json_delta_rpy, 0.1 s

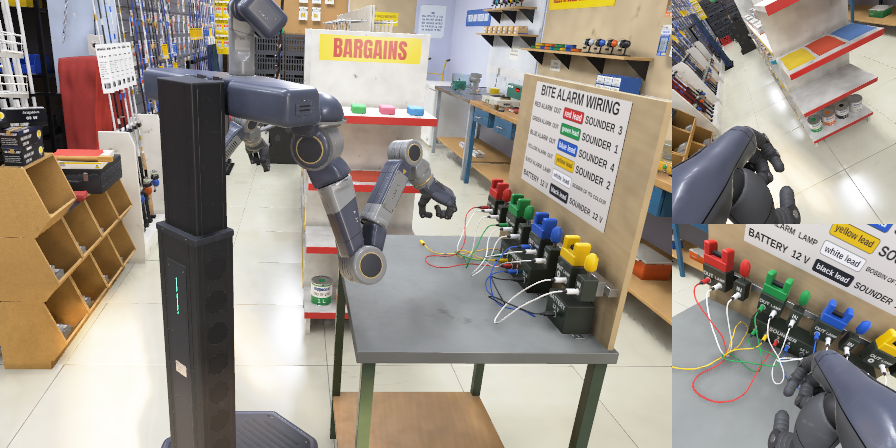R 422 -342 184, 18 18 -97, 70 -71 0, 8, tips 17 30 106, 18 63 108, 7 44 74, -10 40 66, -21 39 60. L 425 341 182, 18 -19 -97, -71 -71 0, 8, tips 17 -30 106, 18 -64 108, 6 -44 74, -10 -40 66, -21 -39 59. Base. Camera -844 -1067 661, 72 61 -33, 66 -75 5

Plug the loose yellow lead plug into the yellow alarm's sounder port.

{"base": {"forward": 0.0, "left": -0.1, "turn_left": 0.0}}
